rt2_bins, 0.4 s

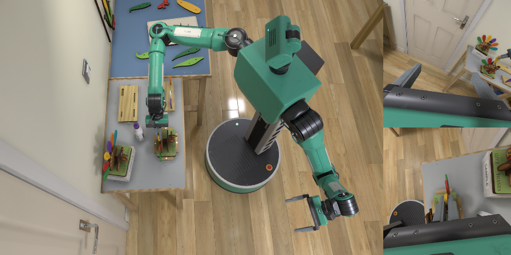R 589 -146 208, 26 47 -84, 87 -49 -1, 5. L 319 521 403, 82 -35 -45, -29 -94 19, 110. Base. Camera 776 442 1734, -22 -33 -92, -85 53 1

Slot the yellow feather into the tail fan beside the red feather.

0 128 127 123 124 129 128 254 128 128 128 128 128 128 0 128 128 128
